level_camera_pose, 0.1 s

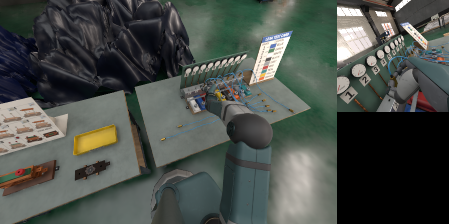R 251 607 583, -47 38 80, 86 -1 51, 1, tips 19 37 106, 18 60 106, 6 45 62. Base. Head 70 60. Camera 1565, 0 87 50, 100 0 0
R563652396453538580586499551001t500500500i500500500m500500500 B500500500 E500500

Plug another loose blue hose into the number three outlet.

R567656406455534583586489551000t502519488i504483489
